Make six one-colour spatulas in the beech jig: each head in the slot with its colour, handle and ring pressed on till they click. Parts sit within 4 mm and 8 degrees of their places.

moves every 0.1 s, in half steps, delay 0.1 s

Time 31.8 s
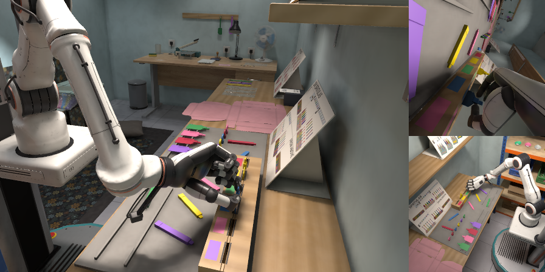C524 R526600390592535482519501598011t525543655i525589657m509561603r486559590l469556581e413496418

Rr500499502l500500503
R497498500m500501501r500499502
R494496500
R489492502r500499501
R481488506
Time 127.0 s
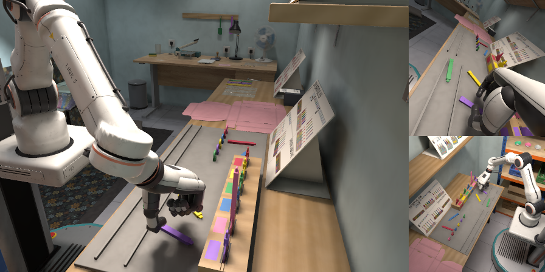C524 R482617382500600500556500583011t524544655i525589657m509561606r486557594l469555584e411497416

R499532501
R499528501
R499518501
R499508501
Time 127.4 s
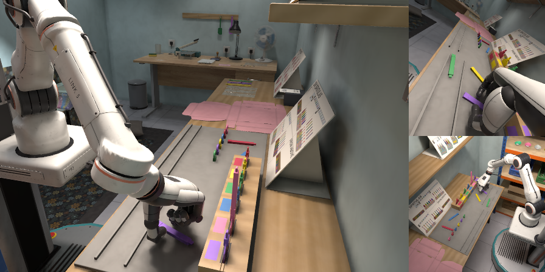C524 R482623382500600500556500583011t524544655i525589657m509561606r486557594l469555584e412499414

R499500501500500500500
hold
hold
Rt500506500i500494500
hold
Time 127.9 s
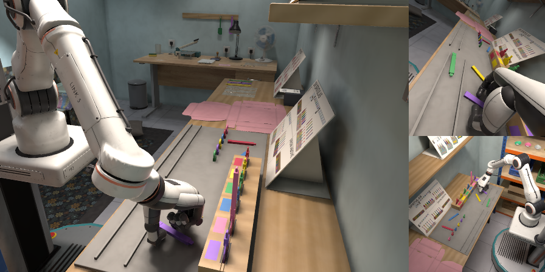C524 R482625382500600500556500583011t524544655i525589657m509561606r486557594l469555584e413499413

Ri501494500
Rt500503500i501495500
Rt500497500i500499499
Rt501504497i501493496m500500498r500500498l501501499
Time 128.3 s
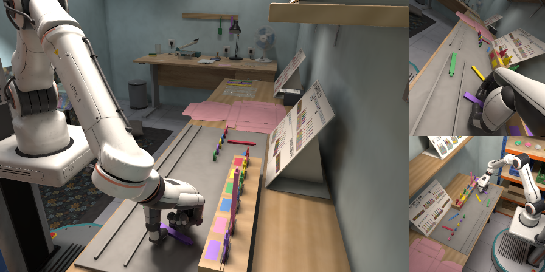C524 R482625382500600500556500583002t524549655i526583658m509561606r486557594l469555584e413499413

R499500501t501512493i502487492m500500495r500500496l501501496
Rt502518491i503483491r500500496
Rm500500495r500500496l501501496
Rt502518492i503483491m500500495r500500496l501501497
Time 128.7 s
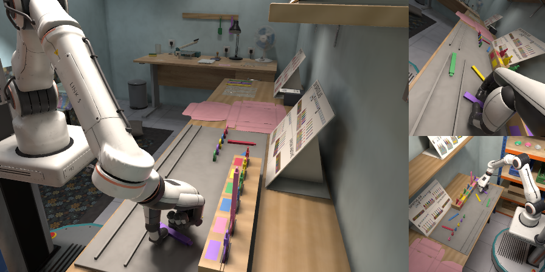C524 R482625382500600500556500583001t525549653i526581656m509561601r486557590l470556581e413499413

Rr500500496l501501497
Rm500500496r500501496l500501497
Rt502518491m500500496r500501496l500501497
hold
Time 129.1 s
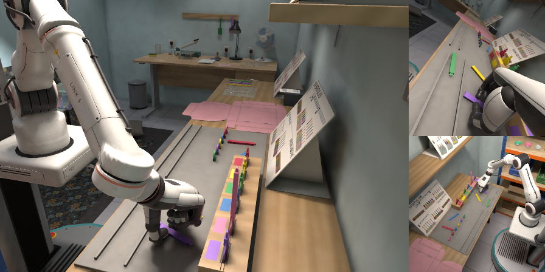C524 R482625382500600500556500583000t525550654i526581656m509562595r486558585l470558576e413499413

R499496501m500500496r499501496l500501497
R499490501
R499480501t502518492m500501497r499501497l500501498
R500470500m500502498r500502498
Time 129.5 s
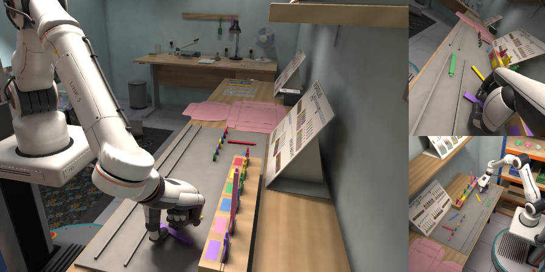C524 R482624382500600500556500583000t525550654i526581656m509562591r486559581l469559573e413499414

R501460499499498496500
R504452493500496489500
R509444486501492477500t501516492i503484491r499501499
R516444479500490467500t501515492
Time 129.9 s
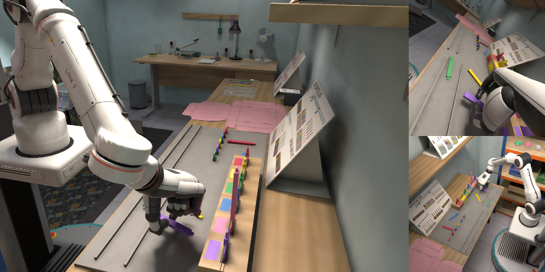C524 R483616381504600500555498583001t525550654i526581657m509564589r486560580l469559573e410496416

R519448474500488459500i503485492
R524452470496486452500t502515493
R527458467495486447500
R528464468492488447500
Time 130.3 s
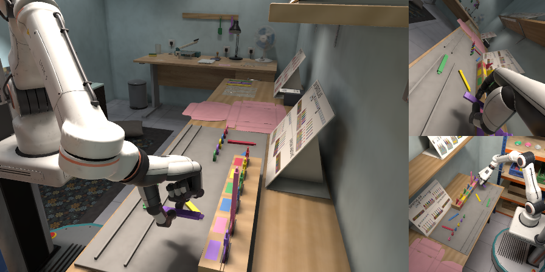C524 R490604376533594500544485588001t525550654i526581657m509564589r485561579l469559572e405494415

R528468468488490446500
R529468470485492446500
R528468471483496447500
R531468471481498447500
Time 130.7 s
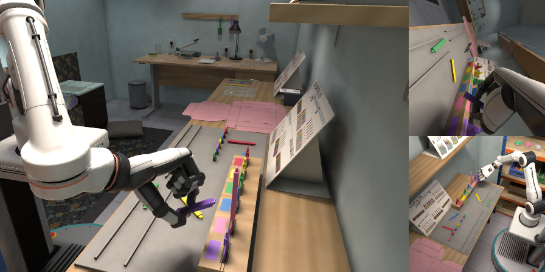C524 R499594368571570496527478594001t525550654i526581657m509564589r485561579l469559572e402496410

R532468470478500447500r500501500
R532472473476502448500i503486492
R532472473473504451500
R532476473472506452500
